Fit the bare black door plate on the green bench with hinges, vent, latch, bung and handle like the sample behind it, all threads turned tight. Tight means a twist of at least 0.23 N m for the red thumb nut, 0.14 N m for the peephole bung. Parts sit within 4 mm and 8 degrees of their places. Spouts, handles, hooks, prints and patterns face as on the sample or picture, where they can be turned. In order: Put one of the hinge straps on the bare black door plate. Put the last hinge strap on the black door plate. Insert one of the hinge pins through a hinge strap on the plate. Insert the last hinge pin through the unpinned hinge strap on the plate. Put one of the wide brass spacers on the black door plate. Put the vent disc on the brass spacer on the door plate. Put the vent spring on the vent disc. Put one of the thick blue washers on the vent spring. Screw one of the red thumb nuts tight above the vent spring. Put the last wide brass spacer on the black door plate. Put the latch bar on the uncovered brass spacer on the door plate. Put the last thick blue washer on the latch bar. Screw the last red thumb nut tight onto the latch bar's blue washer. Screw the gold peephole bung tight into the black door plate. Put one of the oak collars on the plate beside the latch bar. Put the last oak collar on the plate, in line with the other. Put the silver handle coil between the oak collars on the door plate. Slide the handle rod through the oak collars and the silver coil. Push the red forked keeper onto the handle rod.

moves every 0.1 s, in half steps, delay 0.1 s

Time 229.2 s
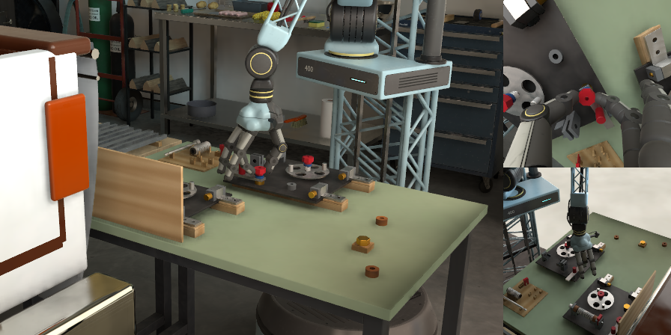C519 R509655699500600500403500476024t500475676i530600675m500522678r470595677e563483705

R500500500502568500500
R500498500500542500500
R500498500500516500500
hold
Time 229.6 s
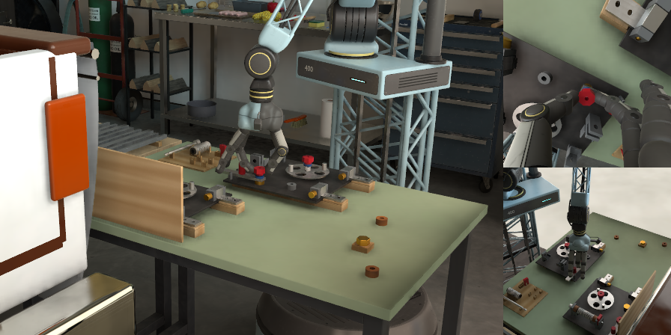C519 R509655699500600500402500518024t500475676i530600675m500522678r470595677e567485702

hold
Rt500508497m500489496
Rt500502499m500497499
Rt500499500m500501500
hold
Rt500499500m500501500
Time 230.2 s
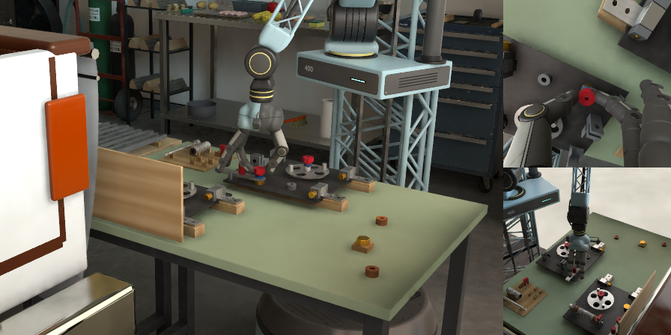C519 R509654699500600500402500518028t500472676i530600675m500524678r470595677e567485702

Rt500499500
Rt500496500m500503500
Rt500494500i500510494m500506500r500512493
Rt500495500i500517489r500517491
Rt500498500i500518488r500520487
Ri500515489r500516489
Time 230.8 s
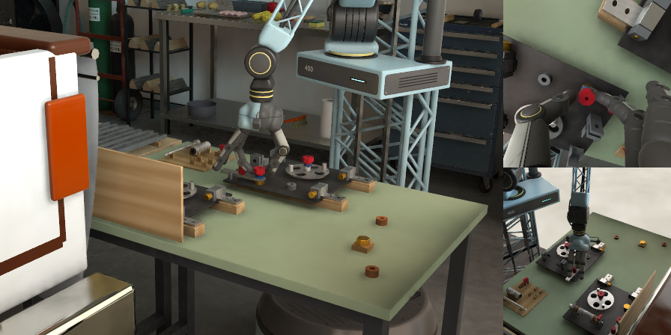C519 R509654699500600500402500518039t500468676i530614666m500530678r470610668e568485702

Ri500509492r500513490
R500500500500492500500i500506495
R500500500500470500500i500505496r500506495
R500500500500446500500e480490514
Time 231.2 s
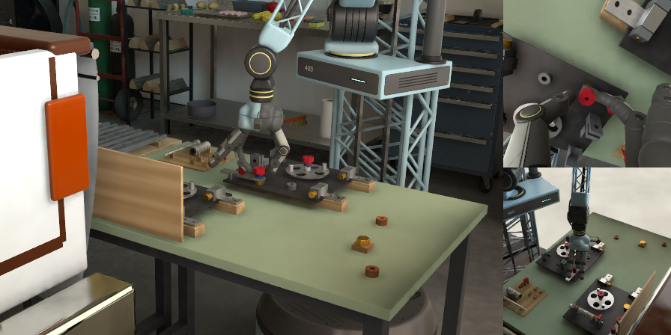C519 R509655699500600500400500508039t500468676i530622660m500530678r470622659e566484703

R498500502500424500500i500503497
R500498500500412500500e463482525
R498498500500408500500e463482525
R500500500498406500500
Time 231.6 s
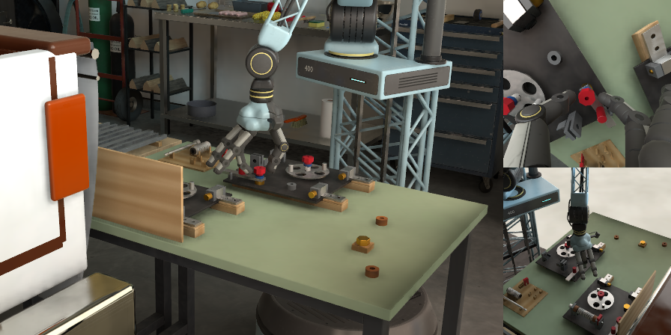C519 R509654699500600500415500447039t500468676i530625657m500530678r470624657e559480708

R500500500500402500500e457484529
R498498500500400500500
R500498498500400500500e459488527
R500500500500400500500
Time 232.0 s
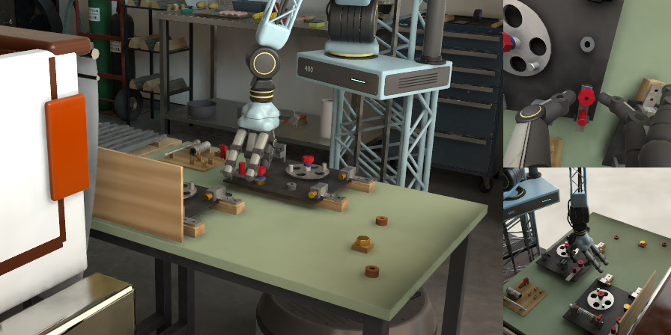C519 R509654699500600500475500403039t500468676i530625657m500530678r470624657e549477714

R500500500500400500500
R500500500500400500500e463492527
R502500500500402498500
R502500500500402498500
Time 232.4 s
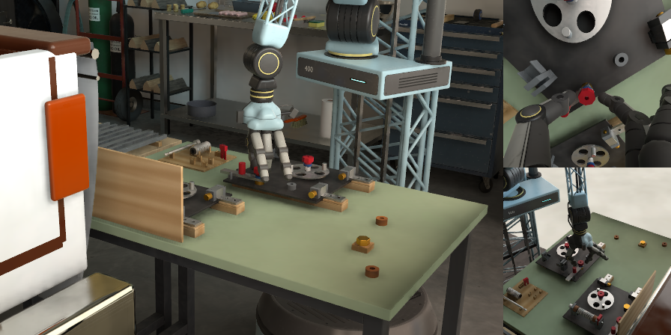C519 R509655699500600500549500413039t500468676i530625657m500530678r470624657e541475720

R500498500500400500500
R500498502500400500500e474496519
R500500500500400500500t500499500
R498502500500400500500
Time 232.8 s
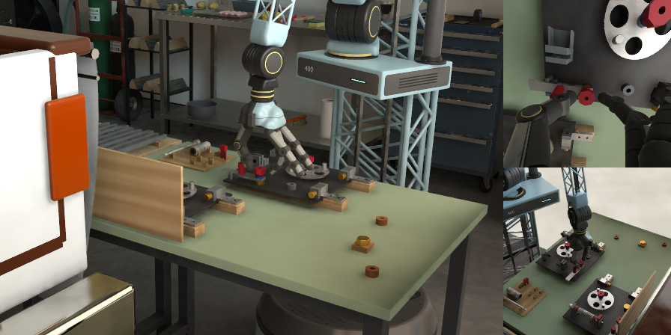C519 R509654699500600500596500472038t500469676i530625657m500530678r470624657e535474724

R500500502500402500500
R502498502500404500500
R500498500500416500500e476500517
R498500500500434498500
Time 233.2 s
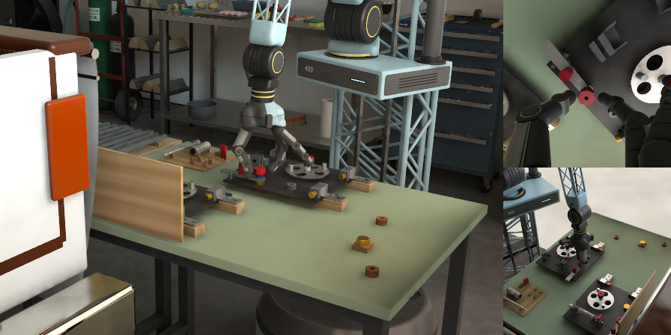C519 R509654699500600500591500542039t500468676i530625657m500530678r470624657e529474729

R500500500500462498500
hold
hold
Rt500502500m500499500
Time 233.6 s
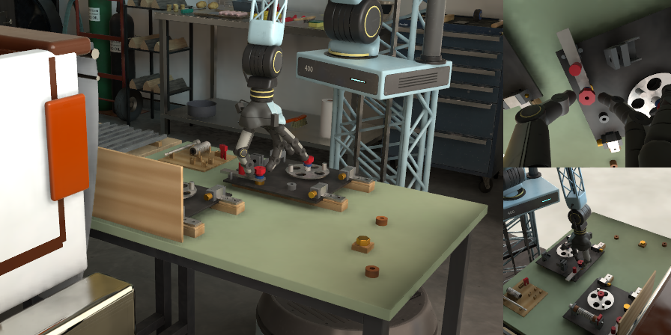C519 R509654699500600500582500557039t500468676i530625657m500530678r470624657e526474730

R500500502t500505500m500495500
Rm500492500
Rt500505500m500495500
Rt500505500m500495500
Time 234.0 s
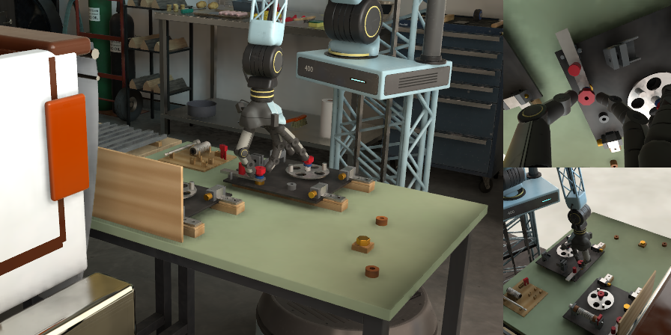C519 R509654699500600500582500557029t500472676i530625657m500524678r470624657e526474730

Rt500505500m500496500
R500500500t500503499i500499501m500494498r500499501
Rt500507497i500493506m500488496r500494505
R500500500500502500500t500511496m500482493r500493506
R500500500500522500500t500511496i500492506m500483494r500492506
R500500500500550500500t500512496i500492506m500482494r500492506
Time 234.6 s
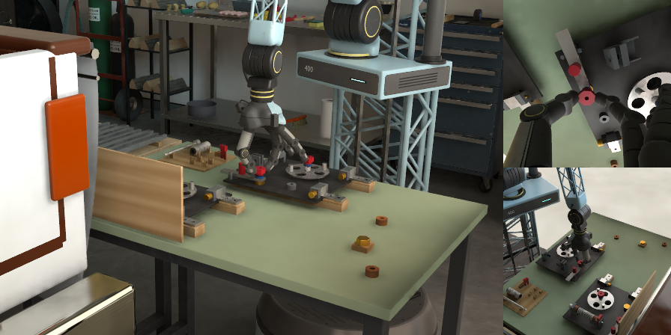C519 R509654699501600500584499554024t500474676i530619662m500522678r470619662e527474730

R500500500500574500500i500492506m500483494r500492506
R500500500500592500500i500492505r500492505
R498500500500600502500i500492505r500492505e535500477
R500500500500600502500i500492505r500492505
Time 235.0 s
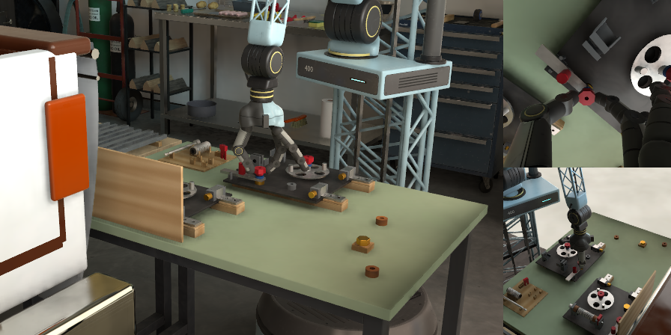C519 R509654699501600500600499497024t500475676i530609668m500522678r470609668e532474726

R500498500500600500500i500492505r500492505e535502477
R498500500500600500500i500492505r500492505
R498500500500600500500i500493503r500492504
R498498500500600500500
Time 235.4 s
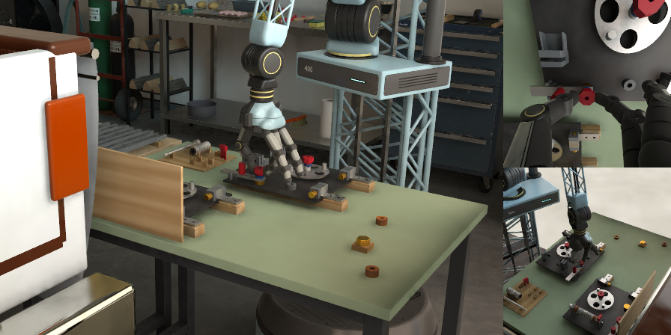C519 R509655699500600500570500428024t500475676i530600674m500522678r470600674e538475722

R498500500500600500500
R500500500500600500500i500497501r500498501e543508471
R500500502500600500500
R500500502502598500500
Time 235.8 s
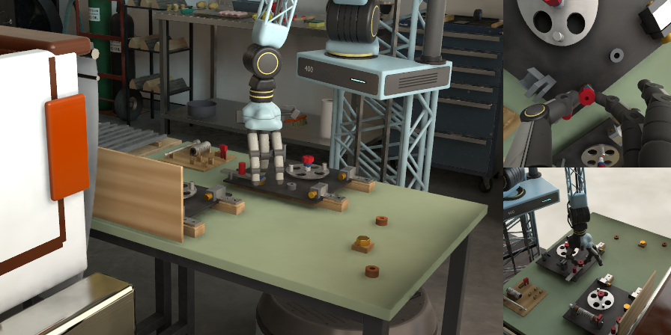C519 R509655699500600499490499400024t500475676i530595676m500522678r470595676e546476716

R498500502502600500500
R500500502500600500500e545514469
R500500502500598500500
R500500502500596500500
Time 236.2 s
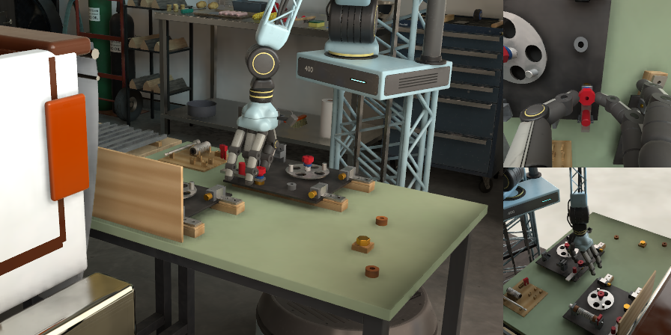C519 R509655699500600500424500435024t500475676i530594676m500522678r470595676e556479710

R500500500500594500500e545518471
R500500502500592500500
R500500500502582500500
R500500500502570500500
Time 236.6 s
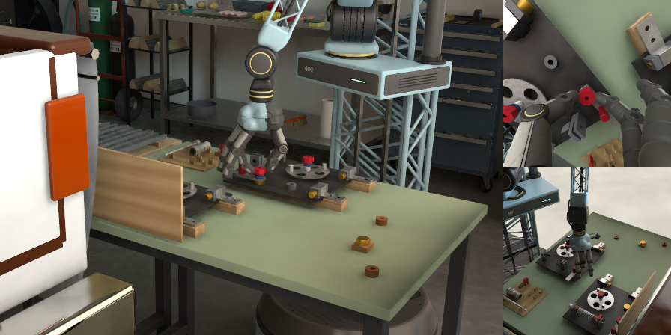C519 R509655699500600500400500490024t500475676i530594676m500522678r470595676e564483704

R500500500500546500500e522512487
R500500502500520500500
hold
hold
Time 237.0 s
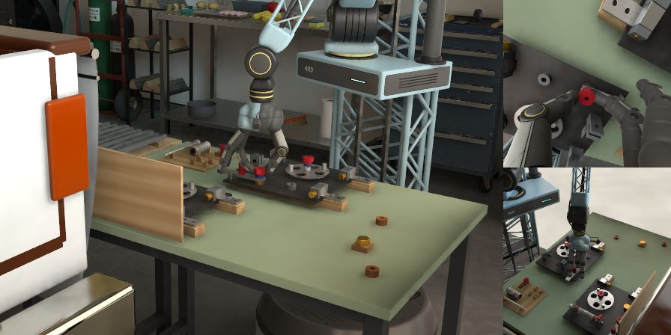C519 R509655699500600500402500519024t500475676i530594676m500522678r470595676e568485702

Rt500508498m500488496
Rt500502499m500496499
Rt500499500m500501500
R500500500
Rt500499500m500501500
hold
Rt500497500m500503500
Rt500493500i500511494m500507500r500511494
Ri500517491r500517491
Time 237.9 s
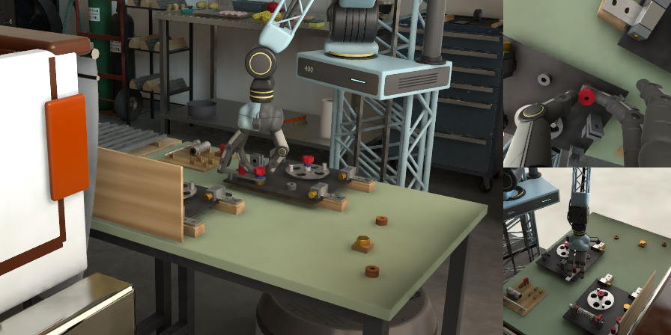C519 R509655699500600500402500518030t500471676i530595676m500525678r470595676e568485702

Rt500497500i500522487m500504500r500520488
Ri500518489r500516489
Ri500513490r500512490
R500498500500494500500i500508494r500509492
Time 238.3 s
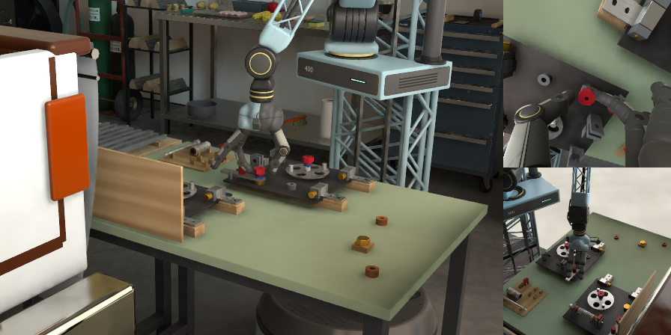C519 R509655699500600500402500518040t500467676i530618662m500530678r470617664e568485702

R500498500500472500500r500506495
R500500500498446500500i500503498
R498500500498426500500r500502499e466484519
R498500502500414500500
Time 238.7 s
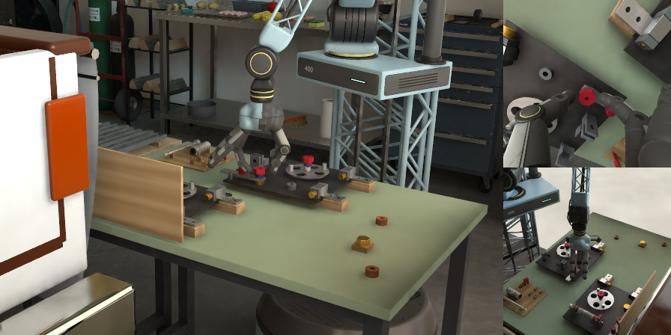C519 R509655699500600499401500490040t500467676i530625657m500530678r470624657e563482705

R500500500500408500500i500501499
R500498500500404500500
R498498500500402500500e461484527
R500500498500402500500
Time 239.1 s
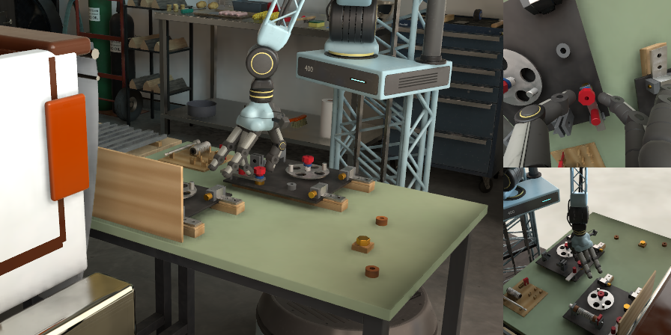C519 R509654699500600500431500427040t500467676i530623658m500530678r470625657e554478711

R500500498500400500500
R500500502500400500500
R500498502500400500500e463490527
R500498500500400500500
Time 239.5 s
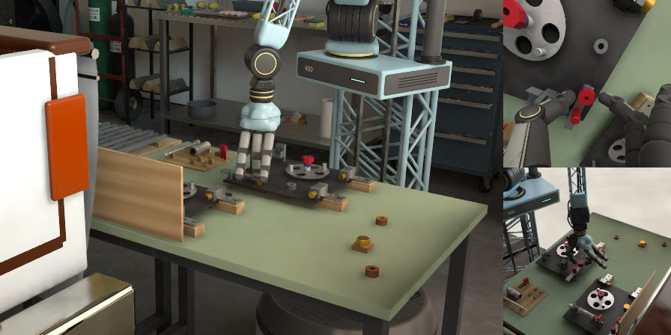C519 R509655699500600500501500400040t500467676i530623658m500530678r470625657e545476717

R502500498500400500500
R500500500500400500500
R502500500500400500500
R502500500500402500500e471496521
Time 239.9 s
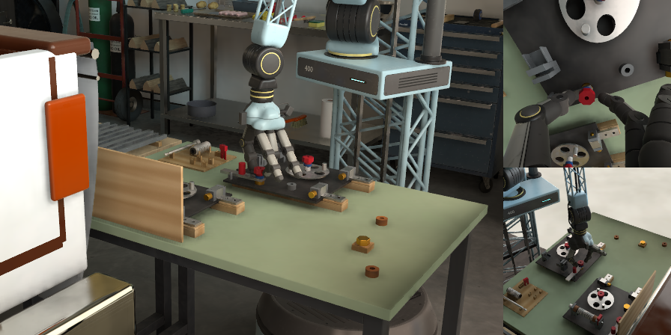C519 R509654699500600500571500429040t500467676i530623658m500530678r470625657e537475723

R498500500500402500500
R498500500500400498500
R500498502500400498500e472498519
R502498502500402500500
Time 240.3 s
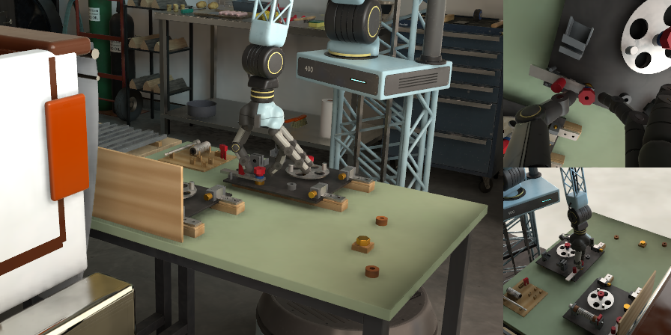C519 R509654699500600500600500498039t500468676i530623658m500530678r470625657e531474727

R502500500500414500500
R500502500500432500500
R500500500500460500500
hold
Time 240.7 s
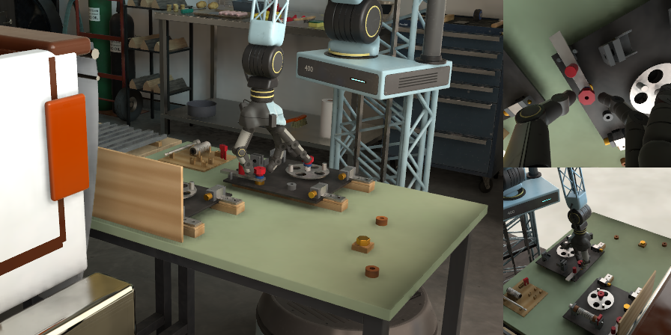C519 R509654699500600500584500555039t500468676i530623658m500530678r470625657e527474730

hold
R498500502t500501500m500499500
Rt500505500m500495500
R500500500500500500500t500508500m500492500
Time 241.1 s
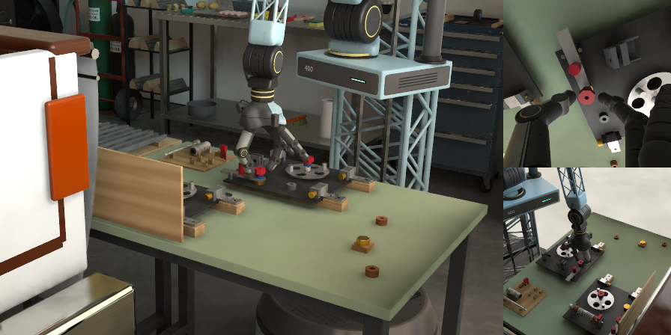C519 R509654699500600500582500557038t500468676i530623658m500530678r470625657e527474730

Rt500505500m500495500
Rt500505500m500495500
Rt500501499i500501499m500497499
Rt500506498i500499501m500491497r500498502
Rt500510496i500495504m500485494r500493506
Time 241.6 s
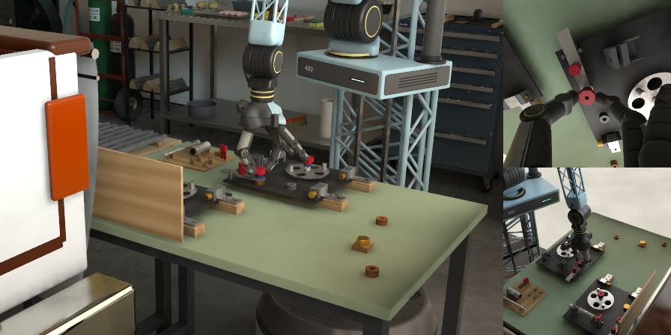C519 R509654699500600500582500557026t500474676i530623659m500523678r470624657e527474730

R500500500500502500500t500511496i500492507m500483494r500491508
R500498500500520500500t500511496i500491507r500491507
R500498500500546500500t500511497i500492506r500492506
R500498500500572500500i500492506r500493505
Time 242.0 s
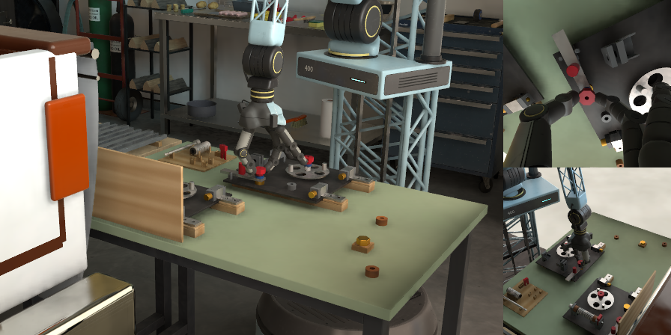C519 R509655699500600500591500542024t500475675i530613666m500522677r470612668e528474729

R500498500500590500500i500493505r500497502
R500498500500598500500
R500498500500600500500i500499501r500501499
R500500500500602500500
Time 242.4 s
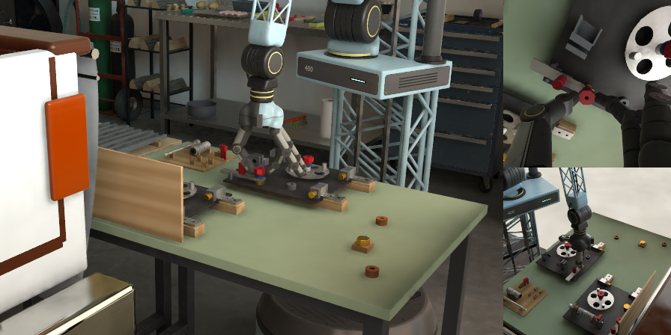C519 R509654699500600500596500471024t500475676i530607671m500522678r470605672e533474725

R500500500500600500500e535502477
R500498500500600500500
R500498500500600500500
R498500502500600500500
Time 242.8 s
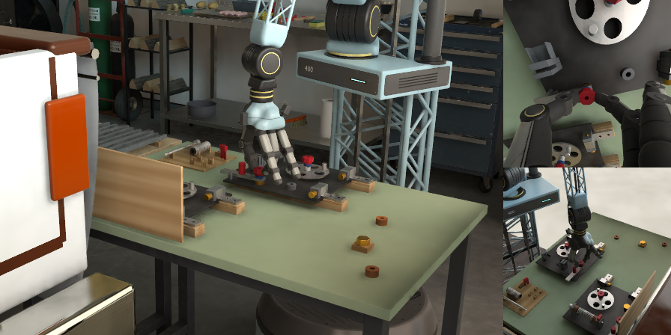C519 R509655699500600500548499412024t500475676i530607671m500522678r470603673e539475721

R498500502500600500500
R500498502500600500500e545508471
R500500502502600500500
R500500500502600500500
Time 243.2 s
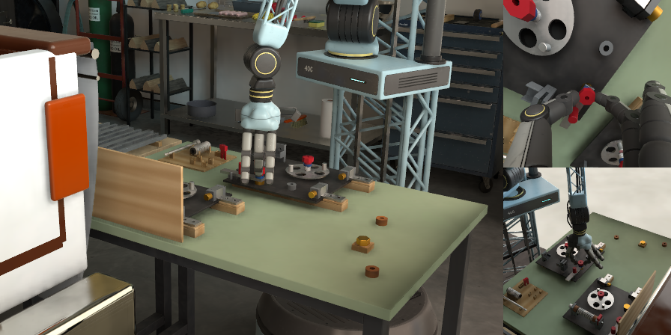C519 R509655699500600500474500404024t500475676i530607671m500522678r470603674e548477714

R500498500500600500500
R500500502500600500500
R500500502500600500500e549518469
R500498500500596500500
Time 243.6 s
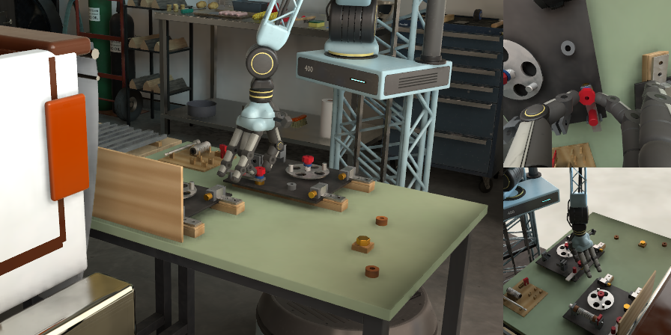C519 R509655699500600500414500449024t500475676i530607671m500522678r470603674e558480708

R500500500500592500500
R500500500500584500500
R500498500502570500500e537518477
R500500500502546500500
